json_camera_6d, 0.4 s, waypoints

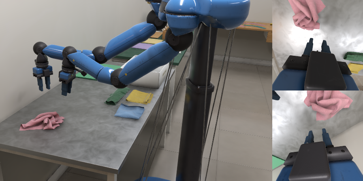R -515 -16 1652, -1 93 36, -70 25 -67, 32. L -382 8 1607, -18 90 41, 28 -35 89, 32. Base. Camera 1612, 4 -92 -38
{"right": {"position": [-0.515, -0.016, 1.652], "rotation": [0.715, 0.262, -0.648, -0.699, 0.249, -0.671], "gripper": 0.032}, "left": {"position": [-0.382, 0.008, 1.607], "rotation": [-0.942, -0.274, 0.192, 0.284, -0.351, 0.892], "gripper": 0.032}, "base": [0.000, 0.000, 0.000]}

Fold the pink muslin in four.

{"right": {"position": [-0.525, 0.108, 1.688], "rotation": [0.612, 0.321, -0.723, -0.790, 0.205, -0.578], "gripper": 0.032}, "left": {"position": [-0.386, 0.115, 1.638], "rotation": [-0.941, -0.295, 0.168, 0.295, -0.464, 0.835], "gripper": 0.032}, "base": [0.000, 0.000, 0.000]}
